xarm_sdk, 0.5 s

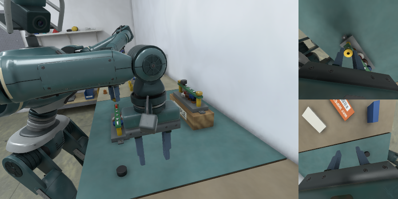R 534 -305 127, 0 0 -100, -93 -37 0, 46. L 282 109 104, 0 0 -100, 88 -47 0, 26. Base. Camera 593 -595 384, -18 91 -37, 98 16 -8
right.set_servo_cartesian([534.0, -304.8, 127.2, -179.9, -0.1, -68.1])
right.set_gripper_position(355)
left.set_servo_cartesian([282.2, 108.8, 104.2, -179.9, -0.2, 61.7])
left.set_gripper_position(203)
base.move(0.0, 0.0, 0.0)

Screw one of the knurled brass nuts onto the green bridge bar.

right.set_servo_cartesian([534.1, -304.4, 127.3, -180.0, -0.1, -68.0])
left.set_servo_cartesian([282.4, 108.6, 92.7, -179.9, -0.2, 61.7])
left.set_gripper_position(8)
